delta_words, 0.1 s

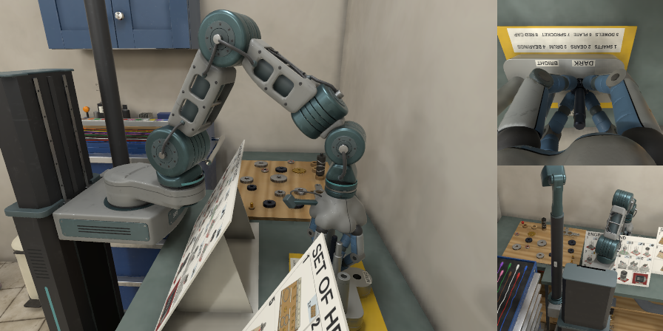R 177 419 530, 0 100 0, 78 0 62, 19, tips 0 -19 156, 19 0 157, 0 19 156, -19 0 156. Base. Camera 1292, 0 36 93, 100 0 0

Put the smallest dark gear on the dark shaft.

R down 7 tipaway 0 close 15t500510495i481500490m500481489r519500489
